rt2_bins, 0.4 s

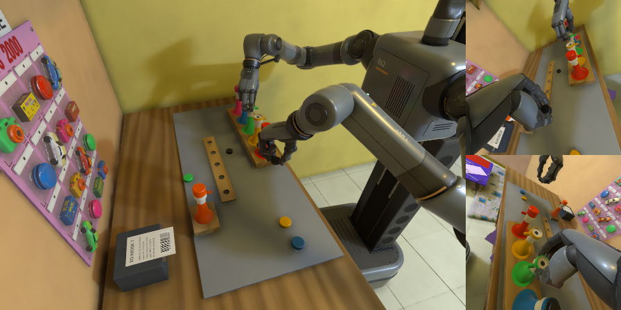R 510 -213 148, -2 -2 -100, 49 87 -3, 25, tips 17 27 122, 25 68 124, 6 68 124, -14 43 56. L 523 149 195, 1 -1 -100, -61 79 -1, 18, tips 17 -27 123, 25 -61 125, 6 -62 124, -13 -41 62. Base. Camera 702 615 626, -10 -75 -65, -99 16 -3

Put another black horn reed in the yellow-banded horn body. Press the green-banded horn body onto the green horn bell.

0 127 129 134 128 128 128 189 124 97 141 129 142 132 128 143 133 128 128 128 131 104 127 128 128 123 248 128 126 128 128 129 128 128 128 128 128 128 127 128 128 128
